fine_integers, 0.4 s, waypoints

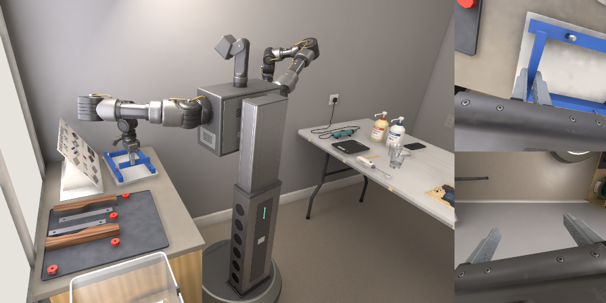R 364 -505 300, 0 0 -100, 0 100 0, 110. L 402 398 110, 0 1 -100, 100 -9 -1, 11. Base. Camera -939 873 869, 69 -57 -45, -62 -78 4
36376,-50497,29965,2,31407,1,11000,40235,39756,11011,-23104,-21182,3,1091,0,0,0

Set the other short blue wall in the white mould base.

36450,-50427,29949,6,31414,0,11000,40548,39508,7611,-23152,-21191,-5,0,-73,1,1
